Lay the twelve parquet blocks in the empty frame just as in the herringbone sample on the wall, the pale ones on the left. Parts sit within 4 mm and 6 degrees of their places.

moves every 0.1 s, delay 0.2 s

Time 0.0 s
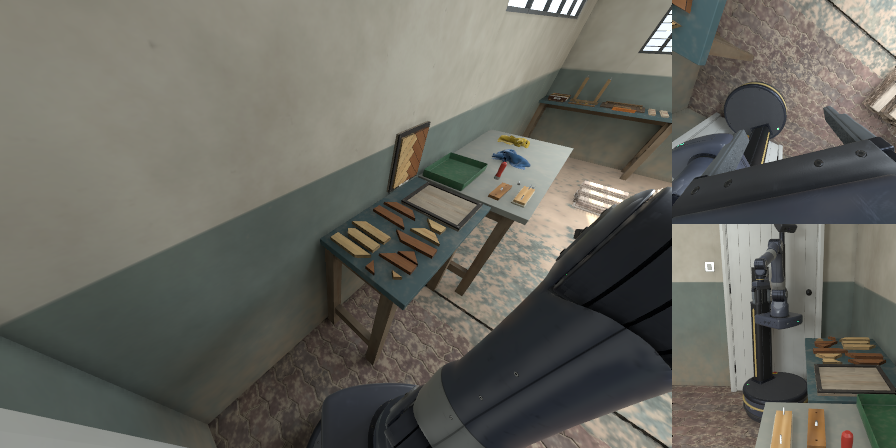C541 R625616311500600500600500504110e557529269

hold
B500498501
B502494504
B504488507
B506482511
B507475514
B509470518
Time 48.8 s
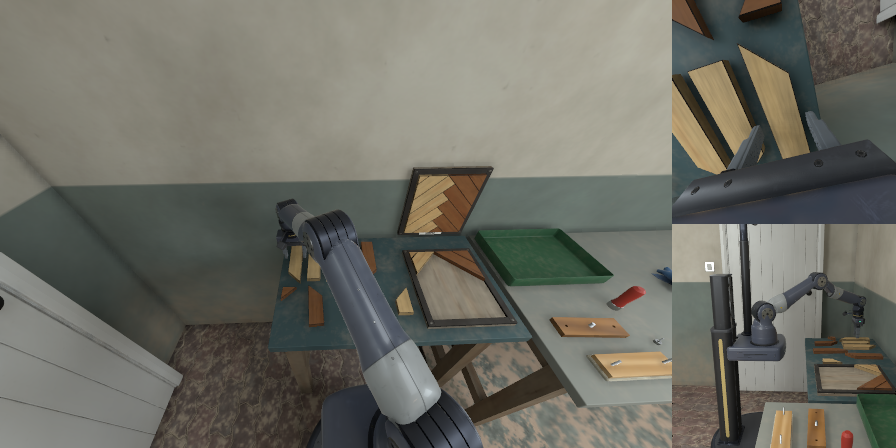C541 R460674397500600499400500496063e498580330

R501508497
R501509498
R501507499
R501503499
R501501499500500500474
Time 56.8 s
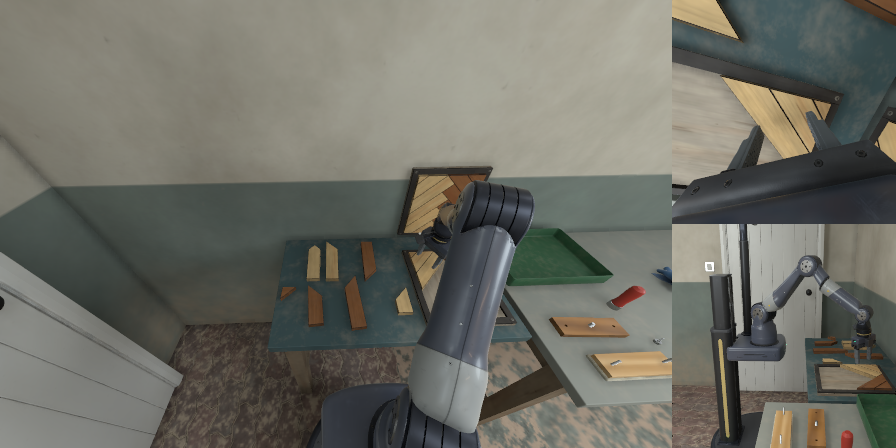C541 R585666386496600507450492586063e564556319

R459500510498549500500
R458499510498550501500
R459499511498550501500
R459500511498549501500
R458500510498550501500
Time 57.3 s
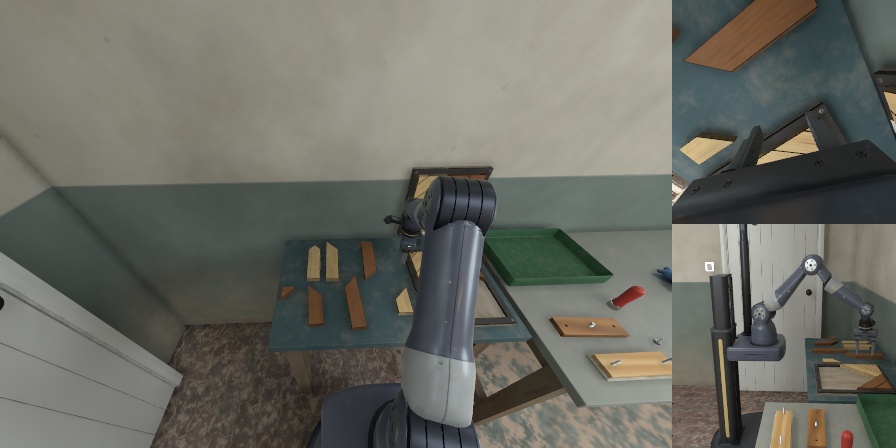C541 R563665392502600504537496593063e552555322

R459500510499549501500
R462504510499547501500
R466509508499542502500
R473513506500533502500
R483514504500522501500
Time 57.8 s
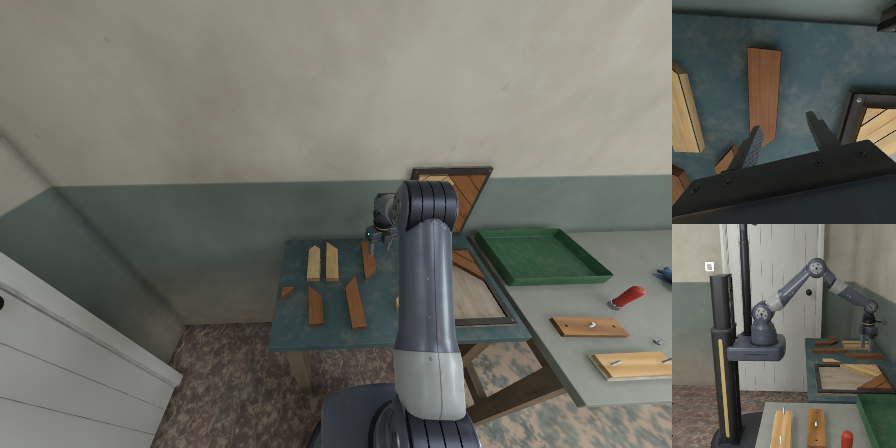C541 R542667398502600500596498529063e541559327

R491512502500512501500
R497508501
R500505499
hold
R501500499
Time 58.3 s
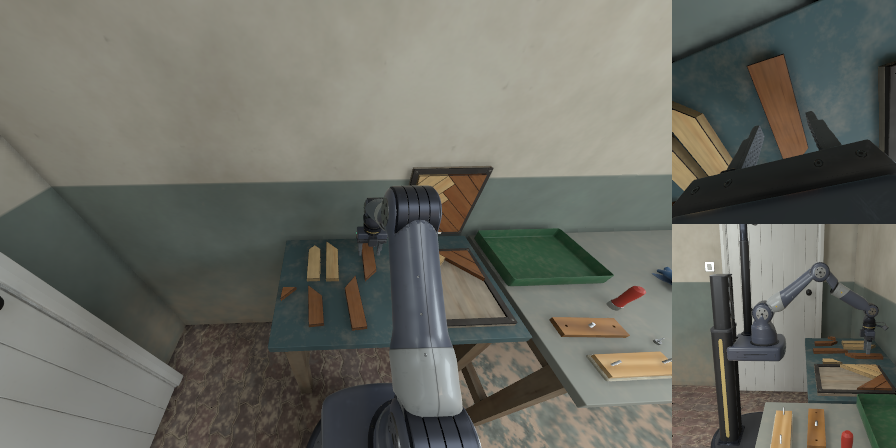C541 R535673399500600499600500500063e537564331

hold
hold
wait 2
R500504499500501500500
R500508498
R500509498
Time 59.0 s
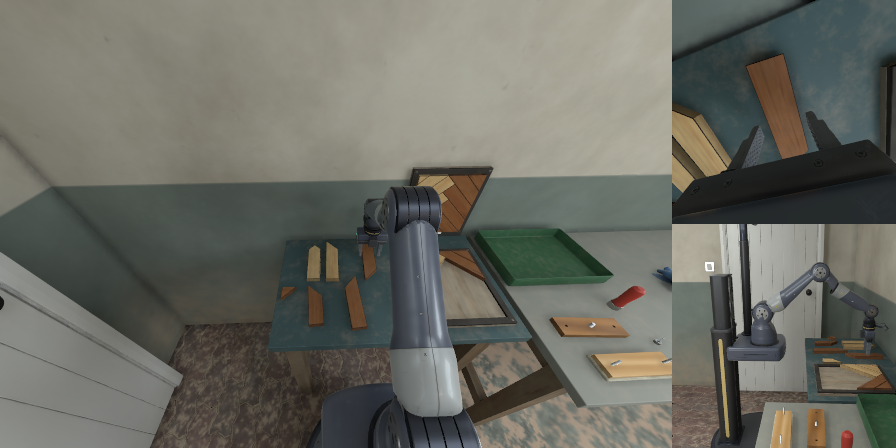C541 R535674399500600499600500500063e537565332

R501506499
R501504499
R500501499501500500474
R500500499
hold
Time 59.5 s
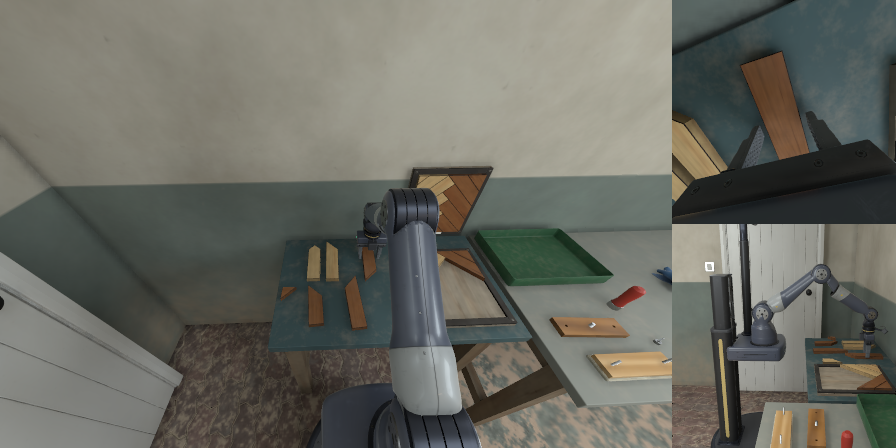C541 R535678399500600499600500500063e537567333

hold
hold
hold
R501497499
R500485499
R501471499
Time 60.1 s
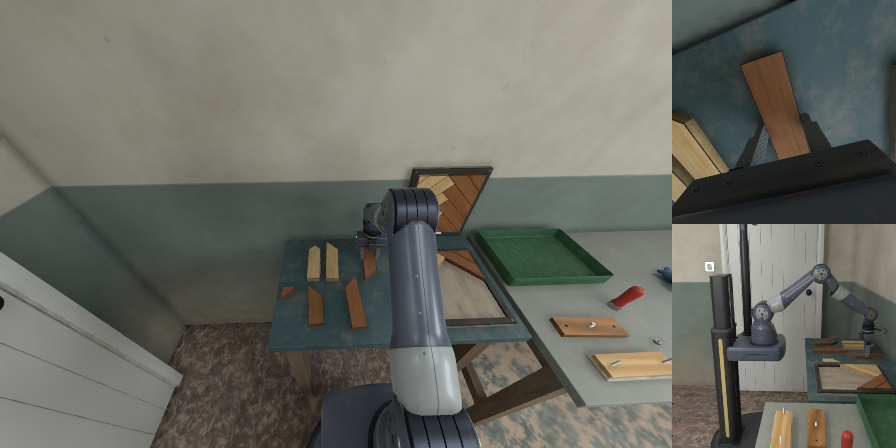C541 R535678399500600500600500500049e537566333

R507469497500498500500
R516474495500496500500
R530482491500492500500
R542491487500489500500
R554496484500486500500
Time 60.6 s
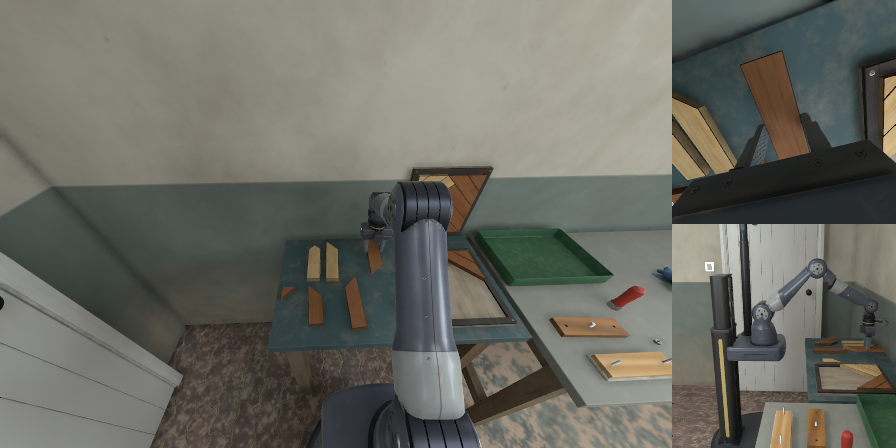C541 R540665398500600500600500504049e539560328

R562498482500484500500
R567499481500483500500
R567499481500482499500
R566498481500482499500
R565498481500483500500
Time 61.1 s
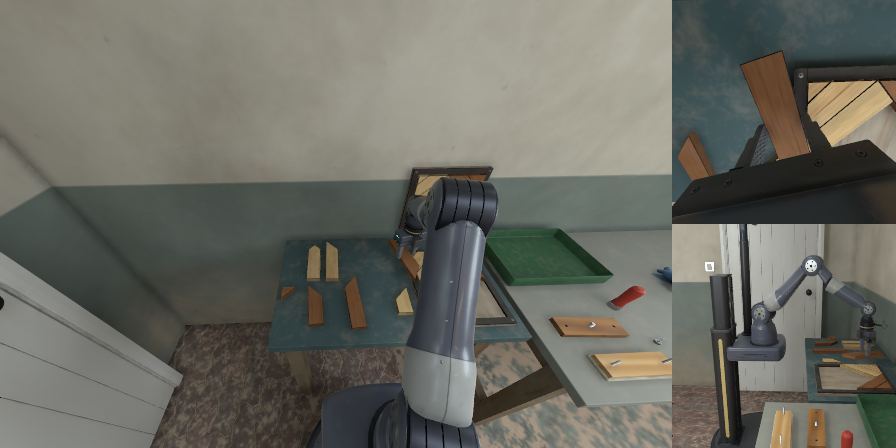C541 R571664389500600500595500533049e553556323

R566499480500482500500
R564500481500483499500
R559503482500484499500
R554505484500485500500
R540507489500489500500
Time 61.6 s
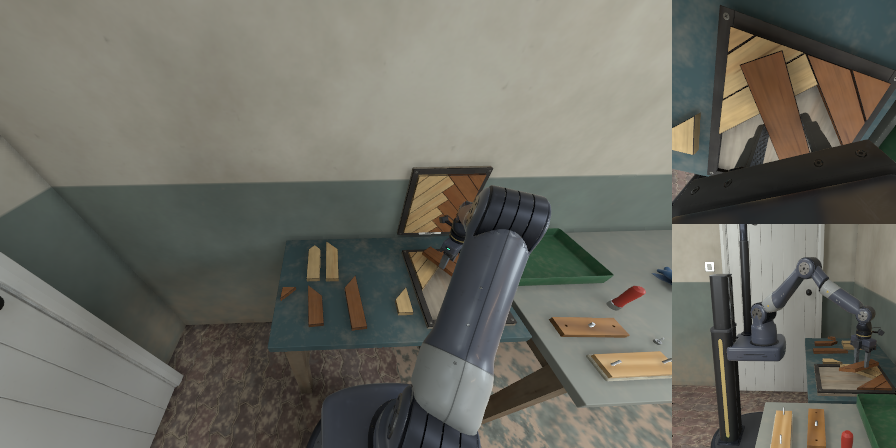C541 R607664379500600499579500562049e571558318

R527508492500493499500
R513506496500496499500
R504504498
R500502499
R499501499
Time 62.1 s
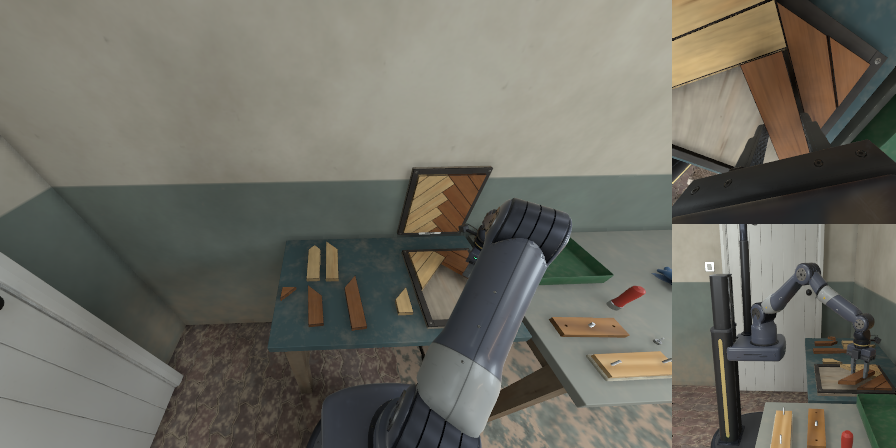C541 R624668374500600499568500573049e581564316

hold
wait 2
R500500500
R500503499
R500505499
R500504499
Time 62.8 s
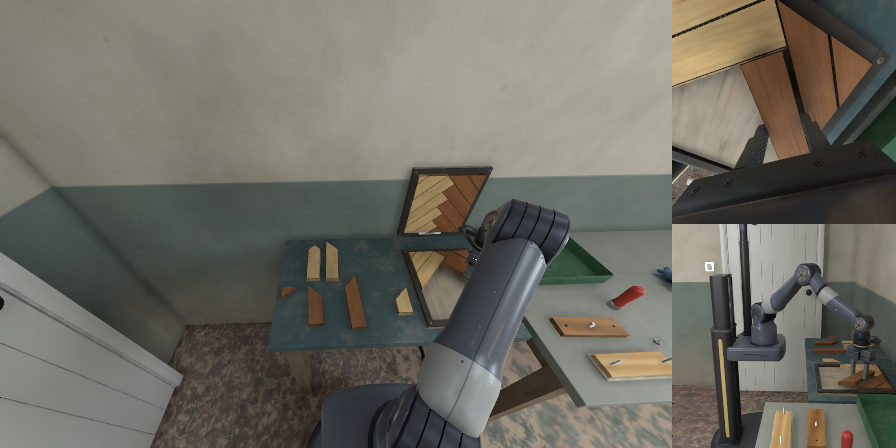C541 R624669374500600499568500573049e582564317

R500504499
R499505499
R499504500501500499500
R500504502502500498500
R500503503504500497500
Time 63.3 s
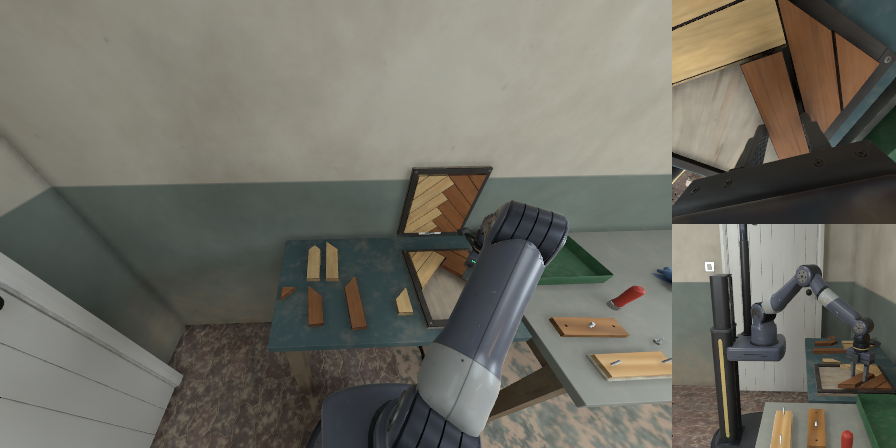C541 R624672374500600499568500573049e582566317

R500502504505500496500
R501500505505500495500
hold
hold
hold
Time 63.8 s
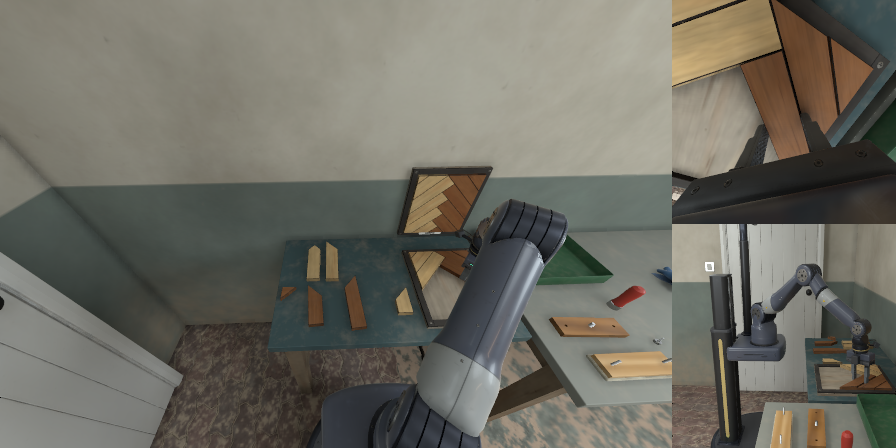C541 R624674376506600506568491573049e581565317

R500499500500500500511
hold
hold
R499500499
hold
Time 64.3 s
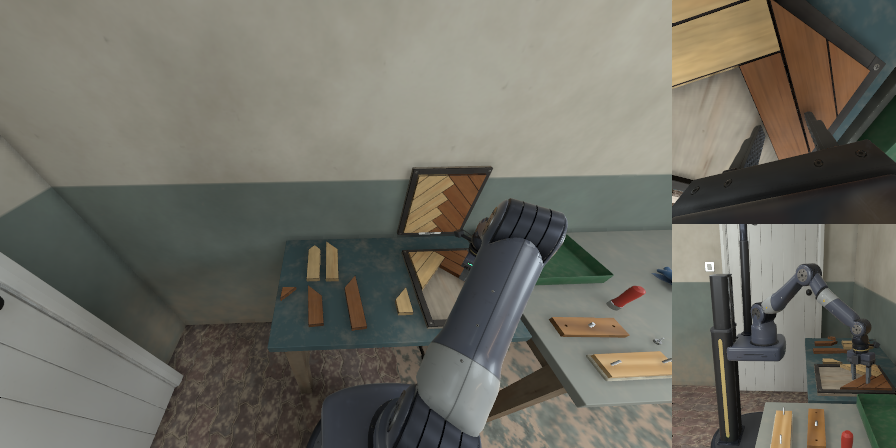C541 R624674377507600506568491573060e581565317

R499494499
R499484499
R493480500500496500503
R483482501500491500500
R468487503499484500500
R453492506499476501500
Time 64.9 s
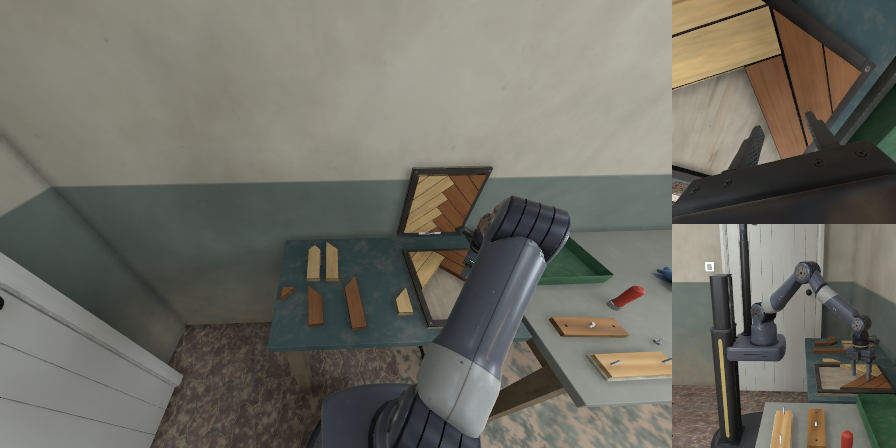C541 R623669377507600507566490575063e579561316

R441496508499469501500
R434498508499465501500
R432499508499464501500
R432500508498464500500
R432500509498465500500
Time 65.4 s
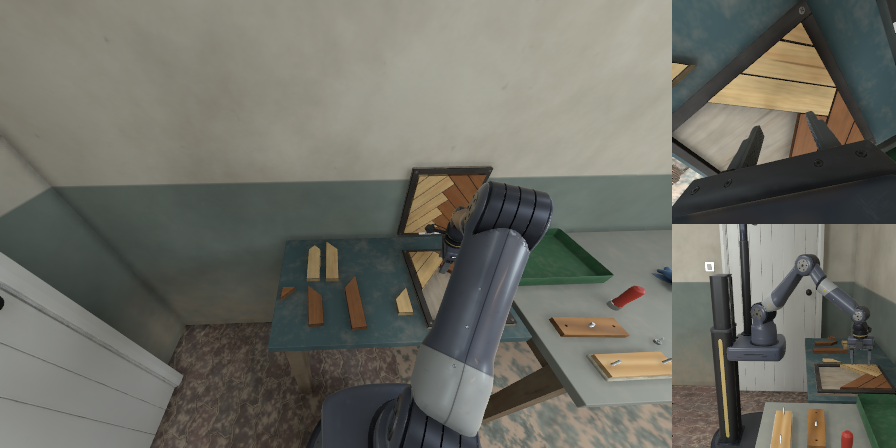C541 R596665380503600507523492597063e566554316

R432500509498464501500
R432499508499464501500
R433499509499465500500
R432499509499464500500
R431499509499464500500
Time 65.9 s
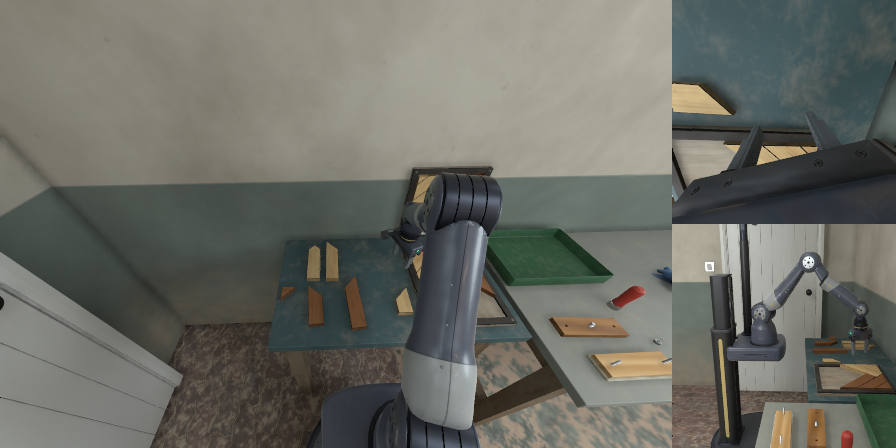C541 R558666385499600504456496590063e549552319

R432500508499464499500
R432500509500464499500
R436503509500466500500
R439507508500468500500
R452512506500474500500
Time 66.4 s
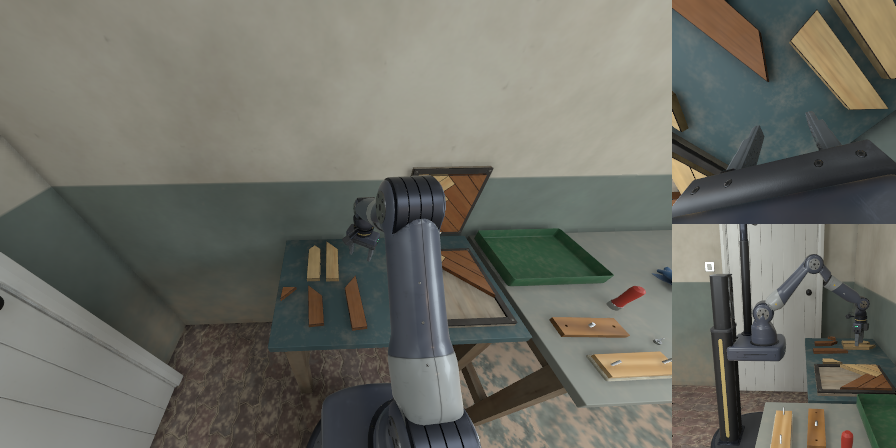C541 R521666391499600501409499541063e530555323

R466514504500482500500
R481513502500490500500
R493510500500496500500
R500506500
R501503499
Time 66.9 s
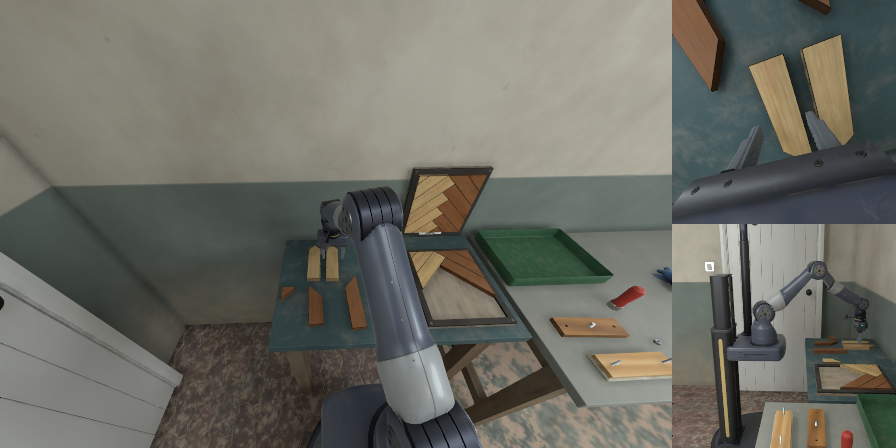C541 R497672394501600500400501499063e518564328

hold
hold
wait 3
R502499499
hold
hold
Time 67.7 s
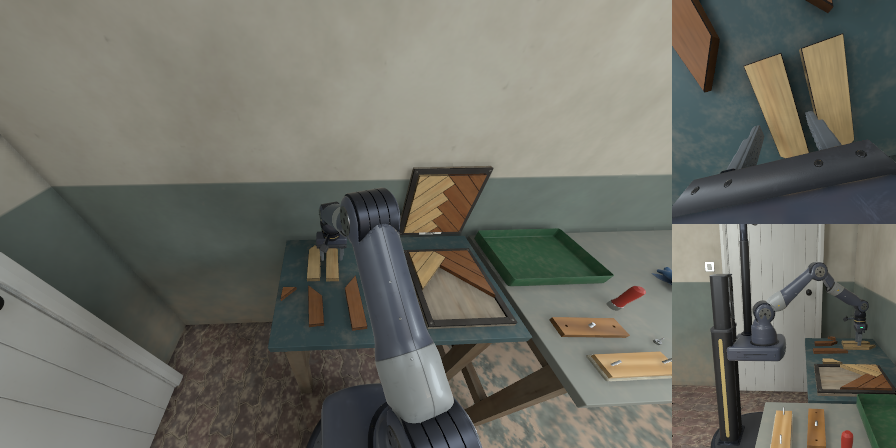C541 R497674394500600500400500499063e517565329

hold
R502503499
R502508499
R501509499
R501507500
hold
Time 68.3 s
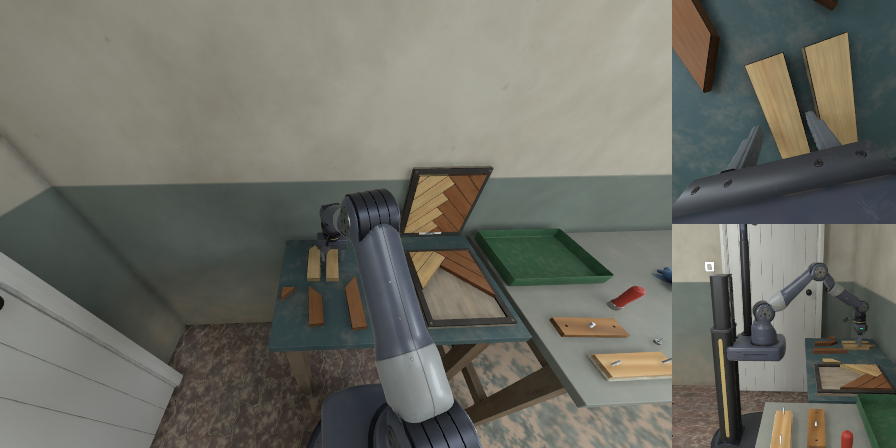C541 R498676394500600500400500499063e517566329

R501501499501499500474
hold
R500499499500500500500
hold
R501496499
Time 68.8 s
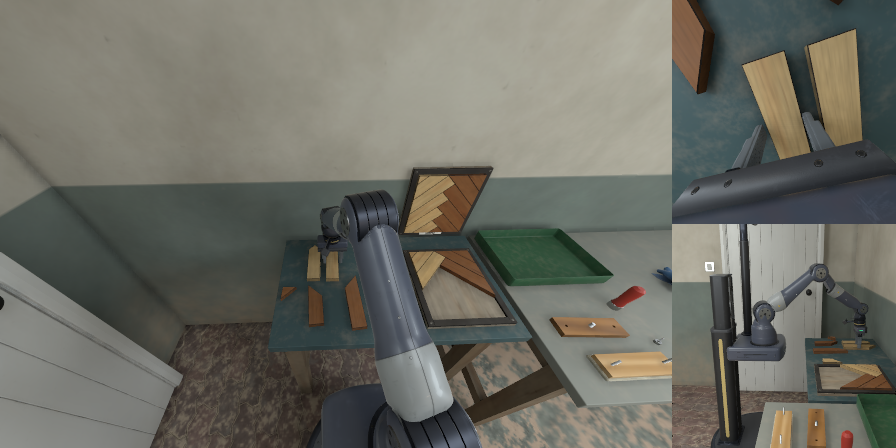C541 R498678394501600500400501498050e517567330

R501484499
R502471499500501500500
R505469498500506500500
R511473496500513500500
R522483492500524500500
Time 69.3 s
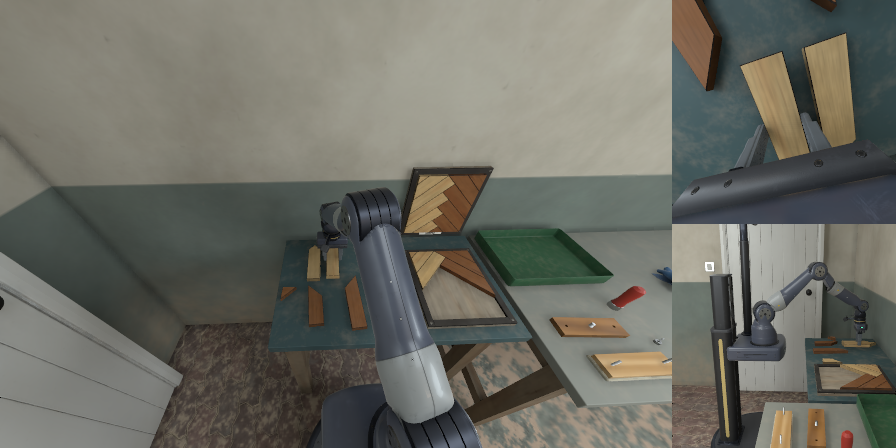C541 R498672394501600500400501499049e518564328

R533491489500535500500
R541496487500546501500
R546498486500553500500
R549498484500555500500
R550499484500556500500
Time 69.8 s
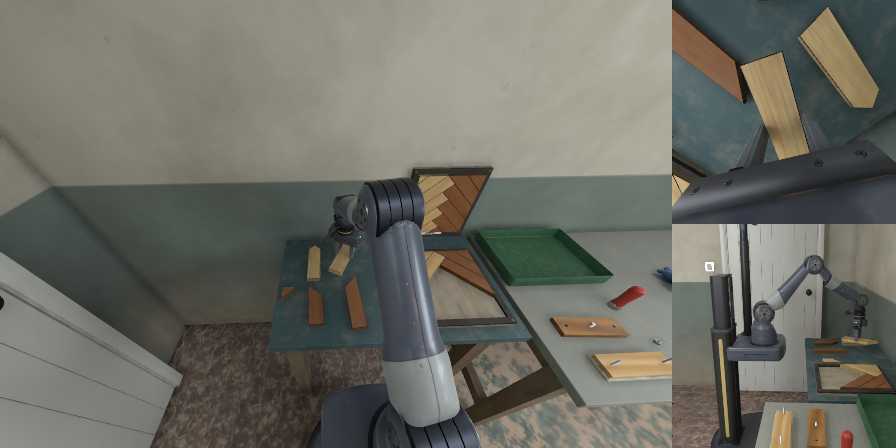C541 R511664390500600500414500551049e525555323

R548499484500556500500
R549499484499557499500
R548499484499555499500
R548499484500555500500
R549499484500557500500
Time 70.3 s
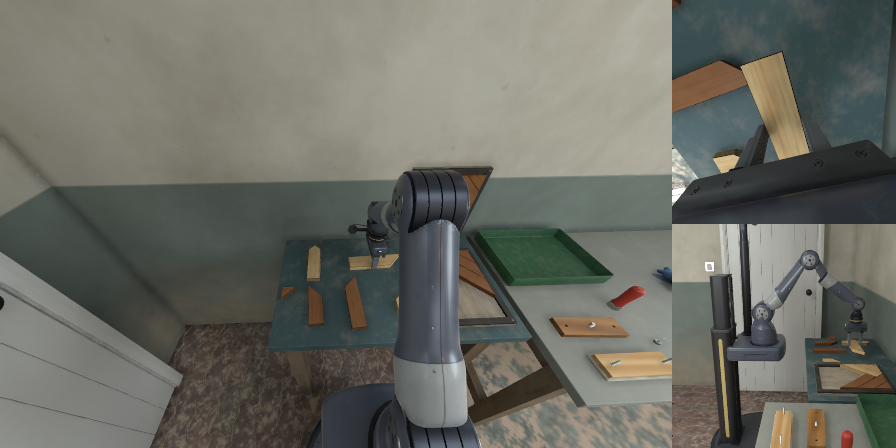C541 R538664382500600500503500600049e538549318

R549499485500557500500
R548499485500557499500
R548499484500556499500
R548499484500556500500
R548500484500556500500
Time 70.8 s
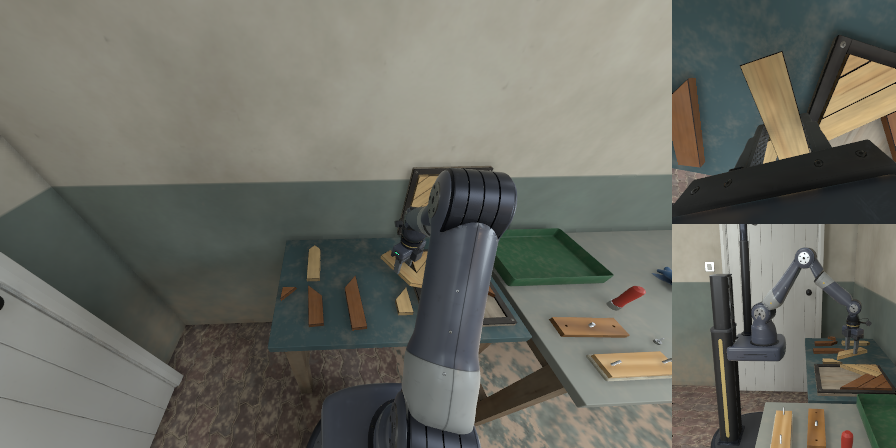C541 R564664374500600500589500546049e551547313

R544502486499551500500
R540505487499547500500
R530507490500535499500
R521508493500524499500
R510507497500513500500
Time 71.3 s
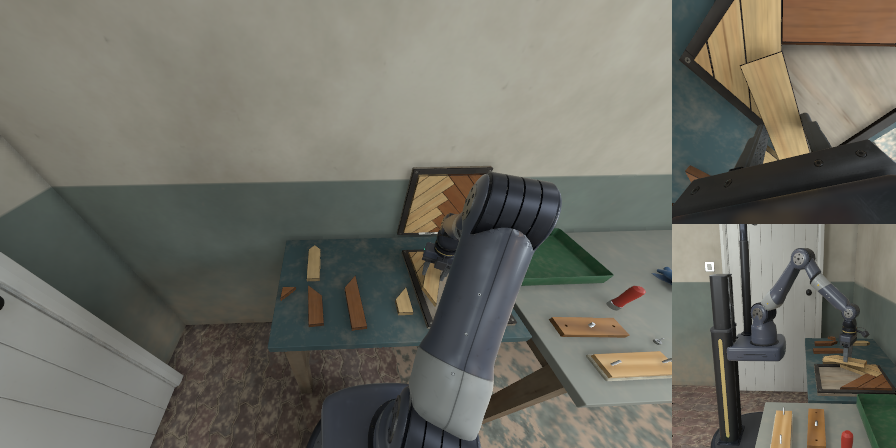C541 R589665366499600499587500451049e563548310

R503505499
R500502499
R500501499500500499500
hold
hold
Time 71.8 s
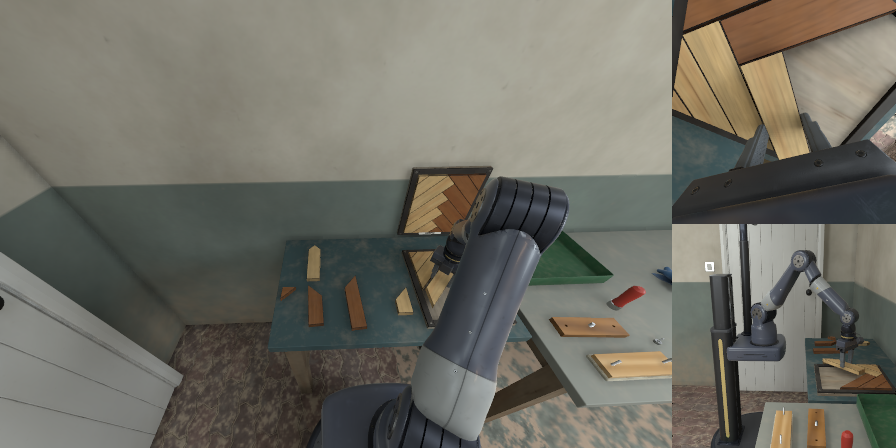C541 R595669364500600499573500432049e567550311

hold
hold
R499499499
hold
R499499499
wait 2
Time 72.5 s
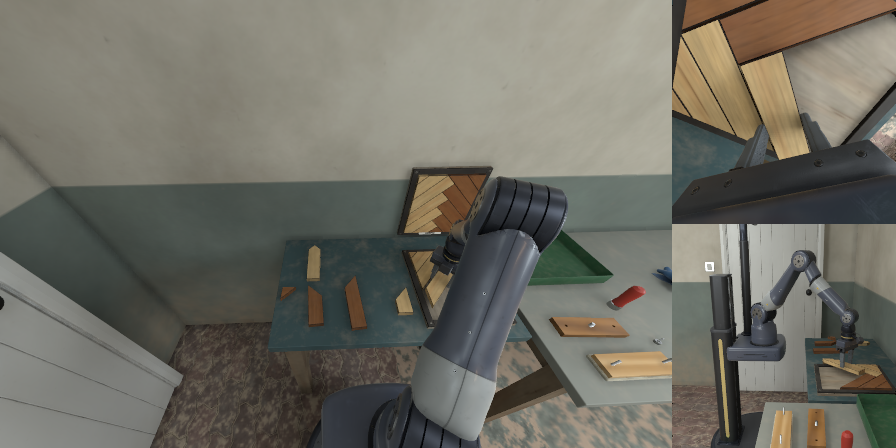C541 R594669364501600499573499432049e567550311

hold
R500501500
R500503500501500500500
R500504500
R500505499
R500505499
R500505499
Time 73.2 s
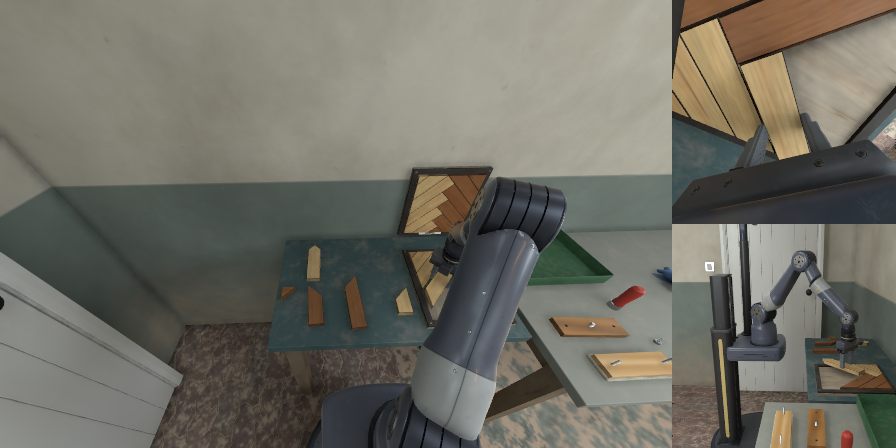C541 R594670364501600500573500432049e567551312

R499504500
R499504502502500502500
R499503504504500504500
R500502505505500505500
R499501505505500505500
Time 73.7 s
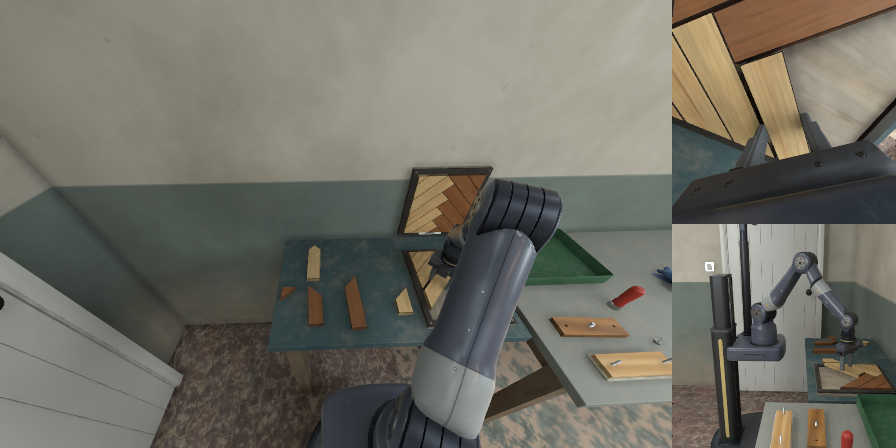C541 R594674365499600501573501432049e568552313

R499500503503500504500
hold
R499499501501500500500
hold
hold
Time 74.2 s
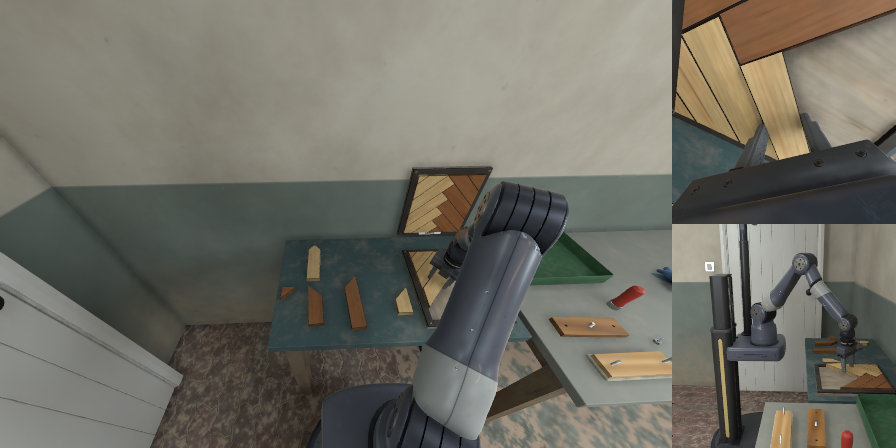C541 R594675367492599507573511432049e570553313

R500499499500500500500
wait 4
R499500500500500500511
hold
hold
R500499499
R500494499
R500485499
